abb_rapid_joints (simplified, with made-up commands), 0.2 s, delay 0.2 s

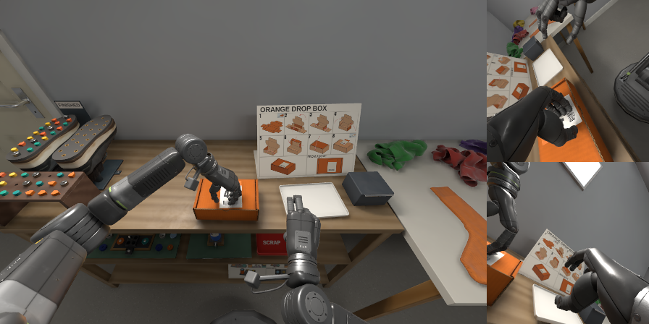R joints 1 31 -57 136 113 77 -110, 367 -132 942, 78 -13 -61, 61 -9 79, 60, tips 15 10 124, 23 85 125, 7 84 125, -10 40 66, -21 39 59. L joints 56 27 -56 91 76 -83 -37, 452 66 886, -3 15 -99, -2 99 15, 29, tips 15 -24 124, 21 -68 125, 4 -68 124, -12 -70 122, -27 -72 109. Torso joints 312. Base. Head 0 42. Camera 86 0 1408, 73 0 -69, 0 -100 0
T_ROB_R: MoveAbsJ [1.3,31.2,-56.9,136.0,112.6,76.5,-109.7], v10, fine, tool0;
T_ROB_R: g_MoveTo 59.5;
T_ROB_R: Set_thumb [15.2,9.6,124.1];
T_ROB_R: Set_index [23.3,84.5,125.4];
T_ROB_R: Set_middle [6.8,83.7,125.0];
T_ROB_R: Set_ring [-10.1,40.3,66.3];
T_ROB_R: Set_little [-21.2,39.4,59.4];
T_ROB_L: MoveAbsJ [56.4,26.7,-56.0,90.6,76.5,-82.8,-37.0], v10, fine, tool0;
T_ROB_L: g_MoveTo 29.1;
T_ROB_L: Set_thumb [15.0,-24.0,123.9];
T_ROB_L: Set_index [20.8,-68.1,125.0];
T_ROB_L: Set_middle [3.9,-68.2,124.5];
T_ROB_L: Set_ring [-12.2,-70.2,121.7];
T_ROB_L: Set_little [-27.1,-72.3,109.1];
Set_torso [312.1];
Set_base [0.0,0.0,0.0];
Set_head [0.1,41.9];

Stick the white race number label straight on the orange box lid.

T_ROB_R: MoveAbsJ [1.3,31.2,-56.9,136.0,112.6,76.6,-109.8], v10, fine, tool0;
T_ROB_R: Set_thumb [15.2,10.0,124.0];
T_ROB_R: Set_index [23.3,84.7,125.4];
T_ROB_R: Set_middle [6.8,83.3,124.9];
T_ROB_R: Set_little [-21.5,39.4,58.7];
T_ROB_L: MoveAbsJ [58.0,28.5,-54.3,93.0,78.3,-85.2,-35.0], v150, fine, tool0;
T_ROB_L: g_MoveTo 67.3;
T_ROB_L: Set_thumb [15.0,-9.2,124.1];
T_ROB_L: Set_index [21.7,-90.3,125.0];
T_ROB_L: Set_middle [3.9,-93.4,125.7];
T_ROB_L: Set_ring [-12.2,-84.3,121.7];
T_ROB_L: Set_little [-27.1,-87.0,109.1];
